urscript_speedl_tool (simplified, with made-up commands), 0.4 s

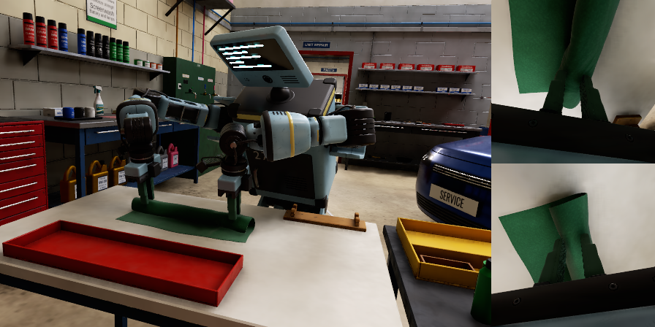R -272 304 958, 7 98 20, 30 -21 93, 21. L -12 302 868, 6 98 21, 30 -22 93, 20. Base. Camera 354, 1 19 98, 100 -6 0

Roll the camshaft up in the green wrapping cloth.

right: speedl(in_tool([0.000, -0.095, -0.041, 0.00, 0.00, 0.00]), a=5)
right: rq_move(207)
left: speedl(in_tool([0.000, -0.098, -0.040, 0.00, 0.00, 0.00]), a=5)
left: rq_move(209)
set_base([0.000, 0.000, 0.000])
